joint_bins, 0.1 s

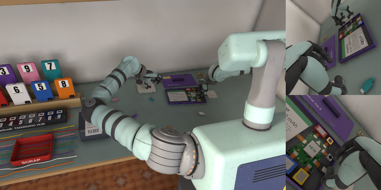R joints 108 61 -94 113 86 -82 114, 562 -132 19, -12 1 -99, 99 -11 -12, 9, tips 14 24 89, 15 55 89, 5 37 59. L joints 80 59 -51 87 128 -69 -20, 611 126 72, 4 -17 -98, -25 95 -18, 19, tips 14 -17 90, 14 -62 91, 6 -37 62. Torso joints 126. Base. Camera -170 377 683, 75 -19 -63, -23 -97 1

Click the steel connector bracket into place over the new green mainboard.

125 138 128 136 118 129 128 56 128 128 128 128 128 128 128 128 128 128 128 128 128 128 128 128 60 128 128 128 128 128 128 128 128 128 128 128 128 128
